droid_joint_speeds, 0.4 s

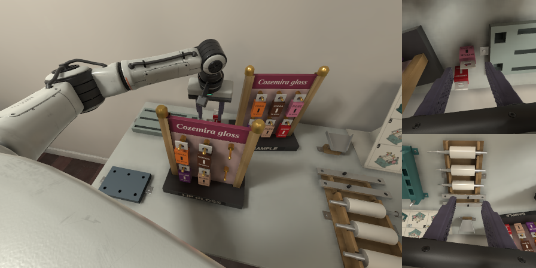R joints 104 69 -75 122 99 -100 46, 405 -289 315, 26 4 -97, -15 99 0, 46. L joints 71 37 -72 87 61 -89 66, 579 233 110, 24 9 -97, -34 94 0, 58. Torso joints 392. Base. Head 28 49. Camera 139 36 558, 58 31 -75, 47 -88 0

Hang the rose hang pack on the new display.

[0.00, 0.01, 0.00, 0.00, 0.00, 0.00, 0.00, 0.64, -0.02, -0.01, -0.01, -0.01, -0.02, 0.03, -0.02, 0.54, 0.000, 0.000, 0.000, 0.000, 0.00, 0.00]
